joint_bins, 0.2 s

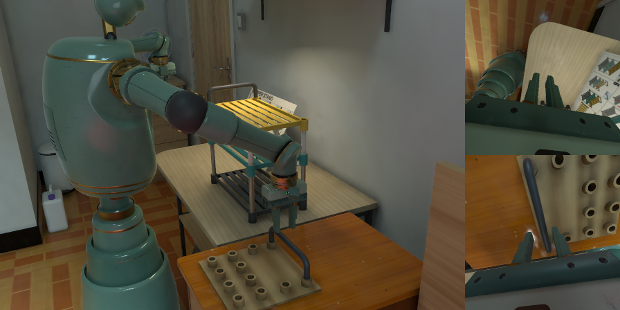R joints 109 90 -133 97 105 -71 122, 334 -550 118, -1 -1 -100, -100 8 1, 36. L joints 85 89 -72 127 133 -117 -17, 342 398 311, 1 0 -100, 100 -8 1, 14. Torso joints 348. Base. Camera -236 -1413 714, 41 84 -35, 89 -46 -5

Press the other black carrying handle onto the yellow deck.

116 118 122 120 125 150 122 82 128 128 128 128 128 128 128 31 128 128 128 128
